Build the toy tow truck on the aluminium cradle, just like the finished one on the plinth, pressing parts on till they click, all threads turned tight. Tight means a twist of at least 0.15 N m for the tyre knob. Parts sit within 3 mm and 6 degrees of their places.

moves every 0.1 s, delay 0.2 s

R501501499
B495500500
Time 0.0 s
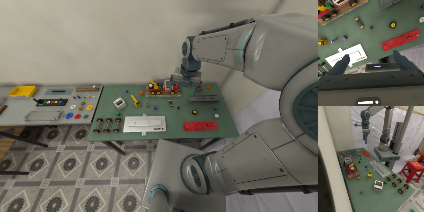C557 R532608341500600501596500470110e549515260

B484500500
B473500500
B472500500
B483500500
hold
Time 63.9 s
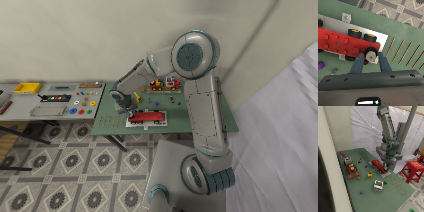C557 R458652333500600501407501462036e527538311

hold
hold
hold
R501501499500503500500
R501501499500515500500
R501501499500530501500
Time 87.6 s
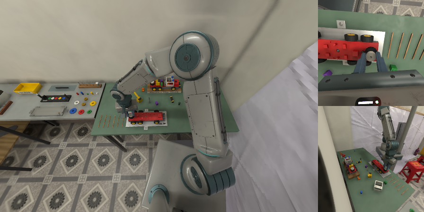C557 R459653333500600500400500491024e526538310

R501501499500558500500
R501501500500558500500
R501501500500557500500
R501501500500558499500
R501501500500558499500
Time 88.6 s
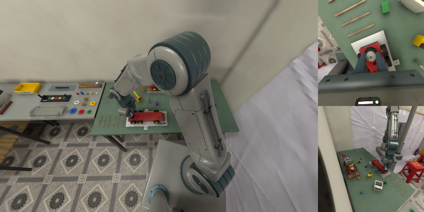C557 R459652333500600500538500592024e514532295

R501501500500558499500
R501501500500558499500
R502501500500558500500e478507489
R502501500500558500500
R502501500500558499500
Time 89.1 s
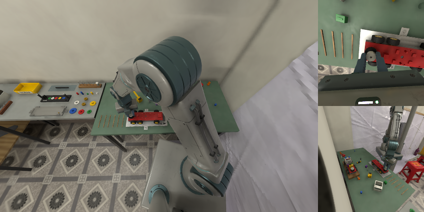C557 R459652333500600500599500515024e508532288

R501501500500558499500
R502501500500558499500
R502501499500558499500
R502501499500557500500
R502501499500548500500
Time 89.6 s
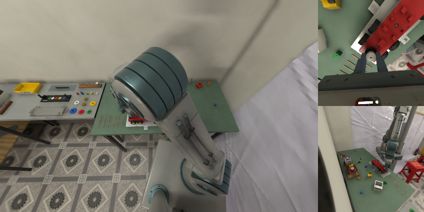C557 R459652333500600500564500423023e502533281

R502501499500536500500
R502501499500520499500
hold
R501501499500502500500
hold
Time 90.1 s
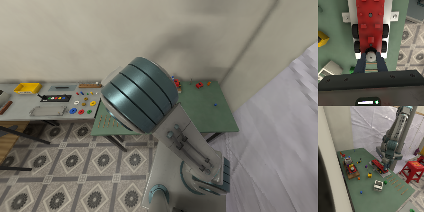C557 R459652333500600500508500400024e497534277

hold
R501501499500501500512
hold
hold
hold
R501498500
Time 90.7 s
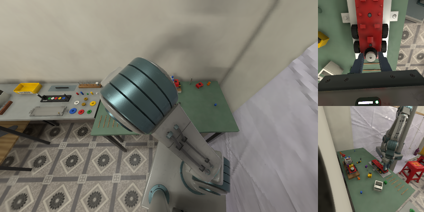C557 R459652333500600500507500400036e497534277

R501488500
R500476501500501501500
R496472503500502503500
R491476508500503505500
R481486516499504508500
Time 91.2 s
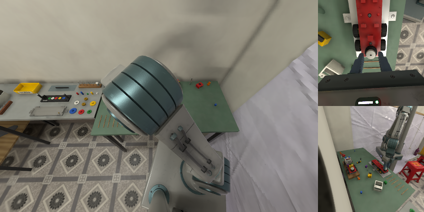C557 R459648333500600500506500400036e500532275

R471495523499505511489
R461510531500507514500
R457521534501509516500
R466531527501508514500e476530530
R479534517501506511500e480527524
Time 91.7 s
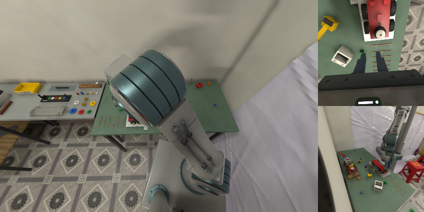C557 R446642343484599500498500400025e500534281

R491530507
R498523502
R501512500
hold
R502501499
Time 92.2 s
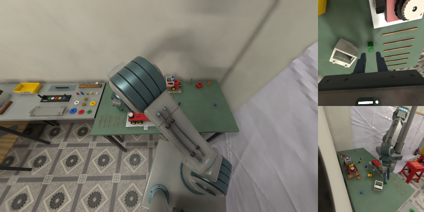C557 R436656351470595503489500401025e494543291

hold
R501501499500500499507
R501504499499500490500
R501507499498500480500
R501510499499500478500
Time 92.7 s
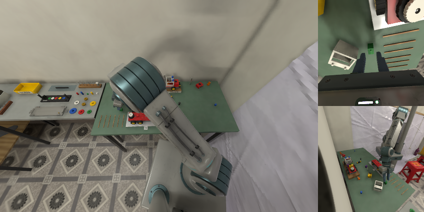C557 R436657351470595504489500401032e493544291

R503512499500500482500
R504511500500500489500
R502510500
R501506500
R501504499500500501468
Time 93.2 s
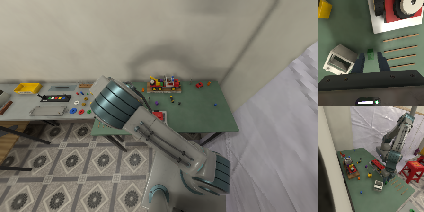C557 R436662351499600501490501401032e480555286

hold
hold
hold
R501499500
R501487500500499500500
R503473499500497500500
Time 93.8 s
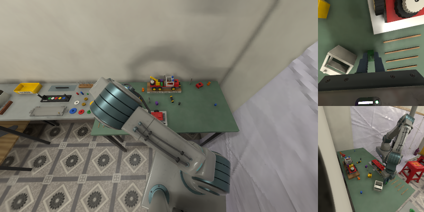C557 R436663351500600501490501401015e479556287

R510464495500488500500
R520463490500478500500
R531468484500467500500
R539474480499459500500
R541479479499455500500
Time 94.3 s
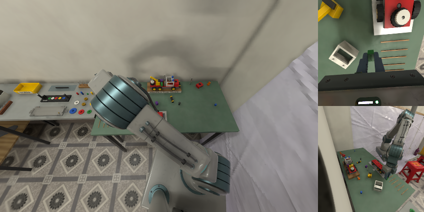C557 R440650349500600501506501400015e486547284

R540482480500455499500
R539485480500455499500
R539488480500455499500
R540495480500457500500
R538504481500461500500
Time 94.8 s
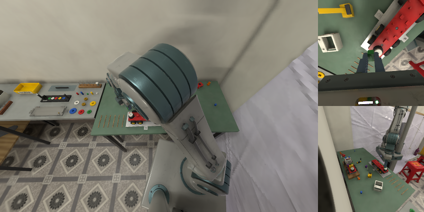C557 R459639338499600501574501433015e506530279

R530517485500467500500
R520526490500474499500
R511528494500482499500
R505523497500489500500
R502513499500495500500
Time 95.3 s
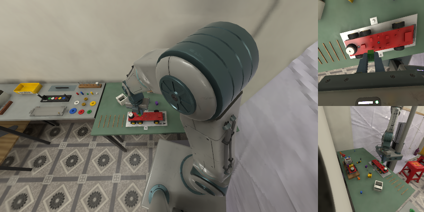C557 R475643330499600501600501491015e518524278

hold
hold
hold
R501501500
R501503500500501501500
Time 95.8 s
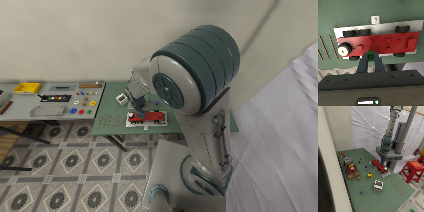C557 R476649329500600501600500501015e516526281

R501505500
R502507500e486508505
R501509500
R501510499
R501511499
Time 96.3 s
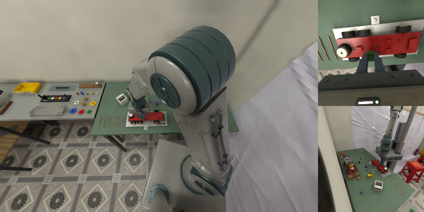C557 R476651329499600501600501501015e515526281

R501510499
R501510499499500500500
hold
hold
R502506499
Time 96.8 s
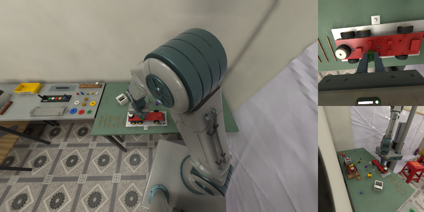C557 R476653330499600501600501501015e513527282

R502503499
R502502499
R501501499500500500511
hold
hold
hold
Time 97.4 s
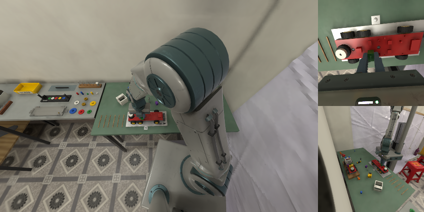C557 R476653329499600501600501501025e514527282

R502499500
R502490500
R502480501
R503476504500498500500
R507478509500496500500
R514484519500493500500
